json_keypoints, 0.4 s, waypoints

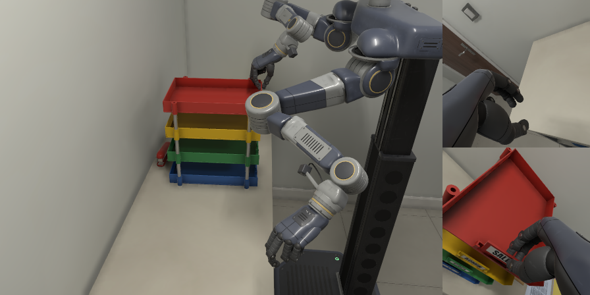R 365 -89 365, 1 -14 -99, 100 4 1, 0, tips 15 39 124, 24 54 125, 6 53 125, -10 43 56, -22 41 51. L 304 599 222, 14 10 -98, -81 -56 -17, 28, tips 15 -26 124, 23 -69 125, 6 -68 125, -10 -40 66, -22 -39 59. Base. Camera 383 1202 868, 9 -85 -52, -99 -10 0
{"right": {"points": [364.0, -72.3, 484.0, 355.3, -89.1, 365.1, 375.3, -88.3, 365.2], "thumb": [15.1, 39.3, 124.1], "index": [24.0, 54.2, 125.2], "middle": [5.6, 53.5, 124.5], "ring": [-10.1, 43.2, 55.5], "little": [-21.7, 41.4, 50.7]}, "left": {"points": [286.9, 586.9, 339.8, 284.9, 585.1, 217.5, 323.3, 611.9, 225.7], "thumb": [14.8, -25.6, 124.2], "index": [23.5, -68.6, 125.2], "middle": [6.4, -67.9, 125.2], "ring": [-10.3, -40.1, 65.7], "little": [-21.7, -39.4, 59.3]}, "base": [0.0, 0.0, 0.000]}

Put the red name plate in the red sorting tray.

{"right": {"points": [367.5, -70.7, 479.5, 358.9, -87.6, 360.6, 378.9, -86.8, 360.7], "thumb": [16.5, 50.7, 120.1], "index": [22.9, 49.8, 123.5], "middle": [5.3, 47.7, 121.4], "ring": [-10.4, 42.6, 55.6], "little": [-21.3, 41.4, 50.7]}, "left": {"points": [286.8, 587.1, 339.7, 284.9, 585.3, 217.4, 323.3, 612.1, 225.6], "thumb": [14.7, -25.7, 124.2], "middle": [6.5, -67.8, 125.2], "ring": [-10.4, -40.0, 66.0], "little": [-21.5, -38.9, 59.3]}, "base": [-0.1, 0.0, 0.000]}
